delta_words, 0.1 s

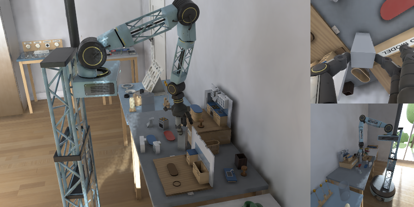R 139 901 1667, 13 99 -4, 36 -1 93, 54, tips 0 -39 176, 30 98 176, 0 38 178, -30 98 176. Base. Camera 1046, -1 40 92, 100 3 0

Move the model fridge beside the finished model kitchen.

R up 1 open 2t500498500i500500500m500501500r500500500 B500500500
